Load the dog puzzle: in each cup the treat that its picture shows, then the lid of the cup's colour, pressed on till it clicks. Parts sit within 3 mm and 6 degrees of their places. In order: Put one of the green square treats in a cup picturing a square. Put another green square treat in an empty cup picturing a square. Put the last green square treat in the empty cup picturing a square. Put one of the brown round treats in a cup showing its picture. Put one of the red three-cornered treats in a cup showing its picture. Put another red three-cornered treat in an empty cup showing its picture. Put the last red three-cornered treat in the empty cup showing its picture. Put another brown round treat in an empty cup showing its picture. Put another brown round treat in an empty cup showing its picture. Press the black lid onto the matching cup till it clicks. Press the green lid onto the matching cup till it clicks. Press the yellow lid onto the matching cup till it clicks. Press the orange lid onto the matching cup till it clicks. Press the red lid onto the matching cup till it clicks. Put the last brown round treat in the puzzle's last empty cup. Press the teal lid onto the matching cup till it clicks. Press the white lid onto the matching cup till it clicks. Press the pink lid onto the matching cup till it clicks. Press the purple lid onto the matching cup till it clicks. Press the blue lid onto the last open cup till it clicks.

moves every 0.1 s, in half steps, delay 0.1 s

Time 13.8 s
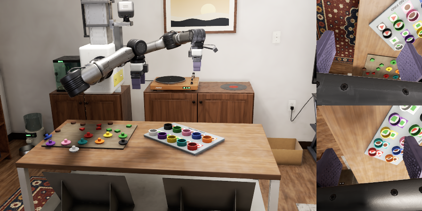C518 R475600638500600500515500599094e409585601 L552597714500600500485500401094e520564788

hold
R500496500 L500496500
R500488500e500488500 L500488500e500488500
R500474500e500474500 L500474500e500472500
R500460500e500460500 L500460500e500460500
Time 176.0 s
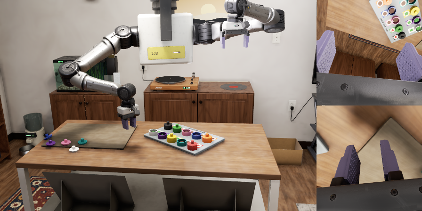C518 R454653642500600500423500436033e381587674 L585557632500600500400500494094e645533683

R384500514e431450569
R384502514
R386502514
R385500512
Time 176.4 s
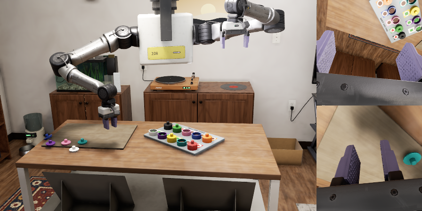C518 R430653645500600500423500436033e368576689 L585557632500600500400500494094e645533683

R385504512
R389510513
R398524513
R414536510
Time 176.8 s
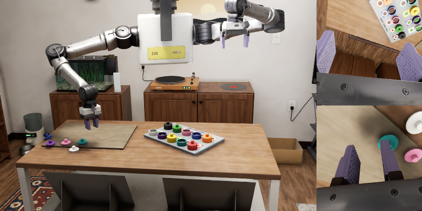C518 R406656647500600500423500436033e361568701 L585557632500600500400500494094e645533683

R446542506
R475538503
R494522500
hold
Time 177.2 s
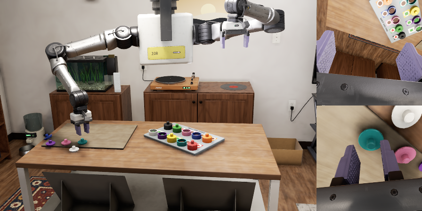C518 R399663648500600500423500436033e361568702 L585557632500600500400500494094e645533683

R500500500
hold
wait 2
R495512507
R488526513
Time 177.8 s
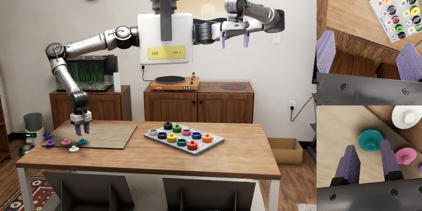C518 R399664648500600500423500436033e361569703 L585557632500600500400500494094e645533683

R488540514
R492546510
R495540507
R497528503
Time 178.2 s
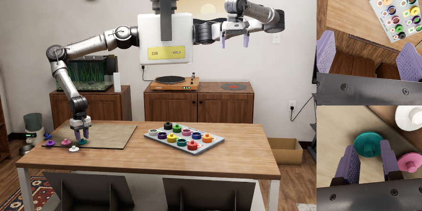C518 R397672651500600500423500436033e362572702 L585557632500600500400500494094e645533683

R498514499
hold
R500500500
hold
R500500500500500500475
hold
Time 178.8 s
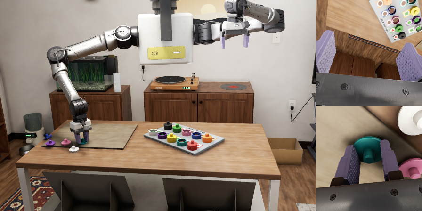C518 R397674651500600500423500436033e363573701 L585557632500600500400500494094e645533683

hold
hold
hold
hold
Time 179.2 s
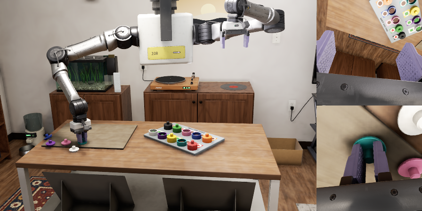C518 R397674651500600500423500436015e363573701 L585557632500600500400500494094e645533683

hold
hold
R502480501
R506458500
R517434496
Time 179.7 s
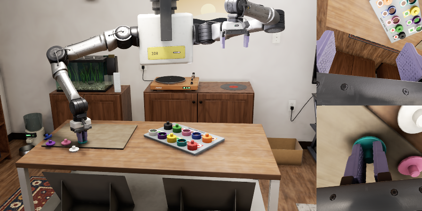C518 R397670651500600500423500436015e362571702 L585557632500600500400500494094e645533683

R535422495500500500500
R562426491
R586442490e509502471
R605466486
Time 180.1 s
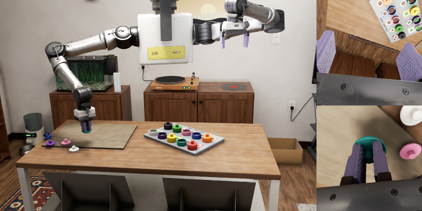C518 R409655649500600500423500436015e361568702 L585557632500600500400500494094e645533683

R610484484
R611498487
R612500485
R612500485
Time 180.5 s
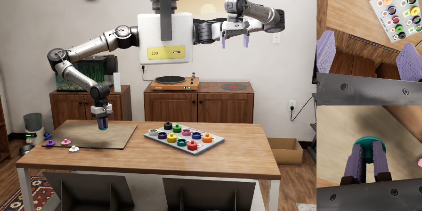C518 R435653646500600500423500436015e369577689 L585557632500600500400500494094e645533683

R612500485e558548426
R612500485e565544425
R613500483
R612500485
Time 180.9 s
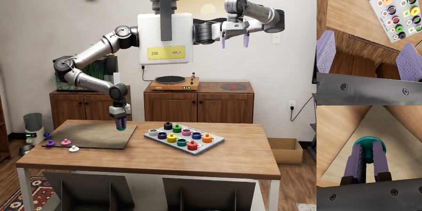C518 R455653643500600500423500436015e382587673 L585557632500600500400500494094e645533683

R612500485
R612500485
R612500485
R612500485
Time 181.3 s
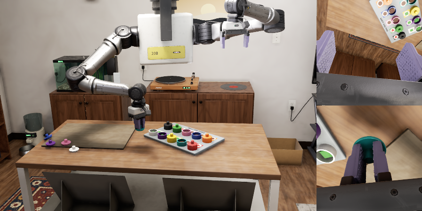C518 R481654639500600500423500436015e400596661 L585557632500600500400500494094e645533683

R612500485
R612500485
R610500484e604512462
R609506486
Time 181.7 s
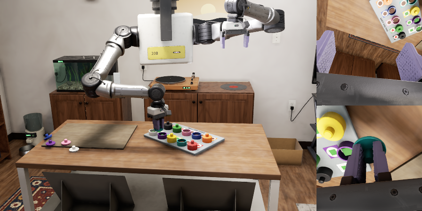C518 R502654636500600500423500436015e422601652 L585557632500600500400500494094e645533683

R607514487
R595530489
R576544488
R546546493
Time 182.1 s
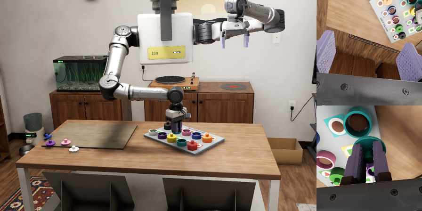C518 R523661633500600500423500436015e442604650 L585557632500600500400500494094e645533683

R520540497
R503524499
hold
hold
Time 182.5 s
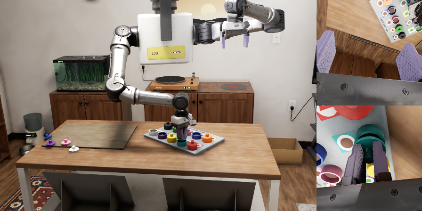C518 R524665633500600500423500436015e446606651 L585557632500600500400500494094e645533683

hold
R499502502
R497510501
R497518501
R497522501
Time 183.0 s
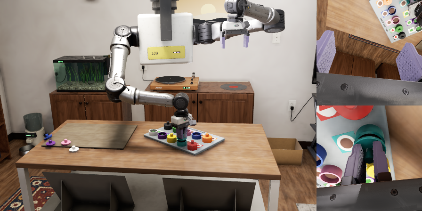C518 R524666633500600500423500436015e445607651 L585557632500600500400500494094e645533683

R500522500
R500522500
R500520500
R498524499
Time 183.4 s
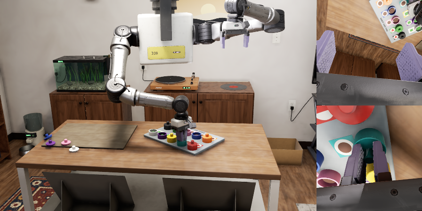C518 R524668633500600500423500436015e446607652 L585557632500600500400500494094e645533683

R498526499
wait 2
R498516499
R497506501500500500514
R498504499
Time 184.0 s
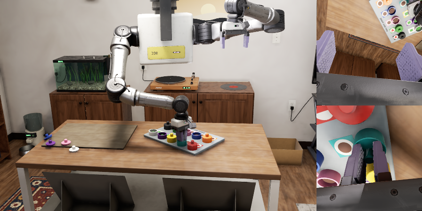C518 R524668633500600500423500436015e446608652 L585557632500600500400500494094e645533683

hold
hold
R496504498
hold
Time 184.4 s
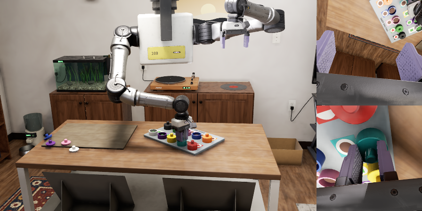C518 R525668633500600500423500436028e446608652 L585557632500600500400500494094e645533683

hold
hold
R492484499
R486464498499502502506
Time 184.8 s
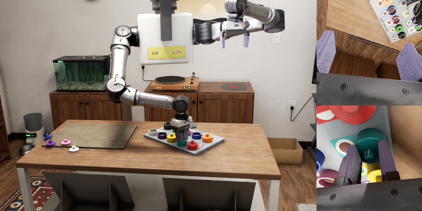C518 R524668633500600500423500436029e445607652 L585557632500600500400500494094e645533683

R467442497500506500500
R444436499500510500500
R415448498500512500500
R398468497500514500500
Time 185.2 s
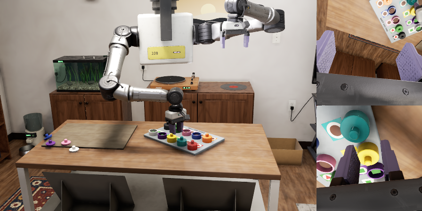C518 R510655633500600500419500442034e433603650 L585557632500600500400500494094e645533683

R387486497500514500500
R385496496500514500500
R387500497502514501500
R387500497502516501500
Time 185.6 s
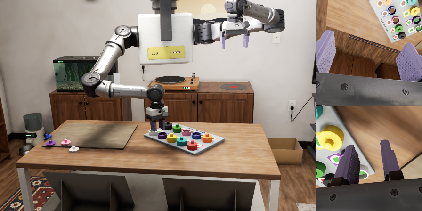C518 R489654632500600500414500450034e411599656 L585557632500600500400500494094e645533683

R387500497500514500500
R385500496499514502500
R387500497499514502500
R387500497500514500500
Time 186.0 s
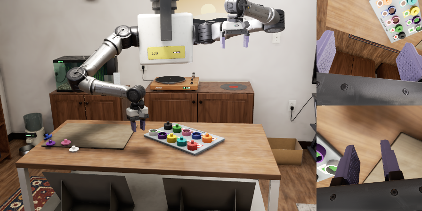C518 R466653632500600499409499459034e393594666 L585557632500600500400500494094e645533683

R387500497500514500500
R385500496500516500500
R387500497500516500500
R385500496500514500500
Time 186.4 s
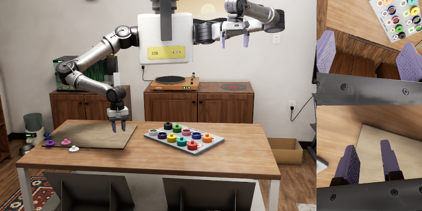C518 R439653631500600499404500471034e378586678 L585557632500600500400500494094e645533683

R387500497502514501500e450454549
R387500497500514500500
R386498495499514502500
R387502497500514500500
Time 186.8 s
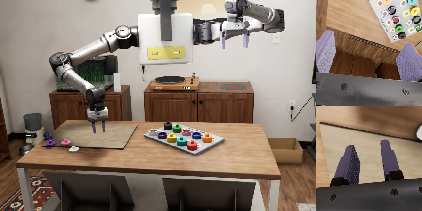C518 R418653631500600500402499479034e368577689 L585557632500600500400500494094e645533683

R387508497500514500500
R391516497500514500500
R404534498499514502500
R425548498499512502500
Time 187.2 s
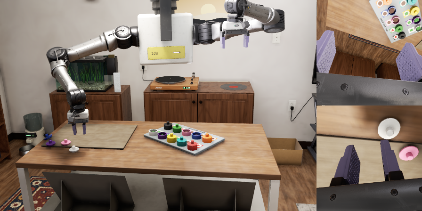C518 R393658630499600500400499490034e364573696 L585557632500600500400500494094e645533683

R455550499500508500500
R481542499500506500500
R496524500
hold
